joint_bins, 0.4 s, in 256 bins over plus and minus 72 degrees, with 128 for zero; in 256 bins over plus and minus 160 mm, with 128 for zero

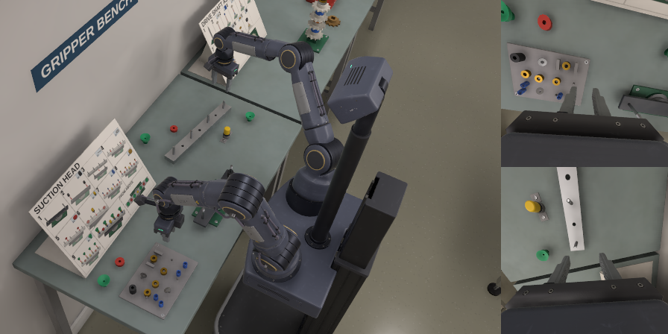R joints 17 40 -2 63 -19 72 -95, 558 -421 131, 0 -1 -100, 99 -15 0, 56. L joints -6 17 -9 115 -23 49 18, 393 250 111, 0 -1 -100, 11 -99 1, 30. Torso joints 540. Base. Camera -67 1016 1571, 19 -60 -77, -90 -43 12

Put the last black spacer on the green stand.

128 128 128 128 128 128 128 129 150 133 122 117 132 123 99 69 128 128 128 128
